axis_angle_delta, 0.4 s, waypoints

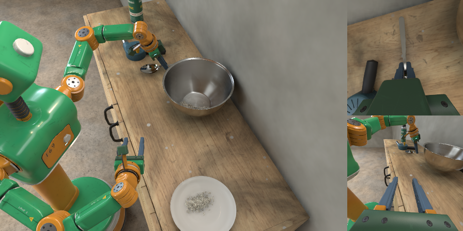R 337 116 94, -39 84 -38, 91 42 1, 40. L 245 549 21, 27 31 -91, 62 -78 -8, 8. Camera 650 -280 878, -24 55 -80, 92 40 0

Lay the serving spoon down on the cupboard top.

right position: 0.0 0.0 0.0
left position: 0.0 0.0 0.0; rotation: 0.95 0.31 -0.06 0.5; gripper: 1.8
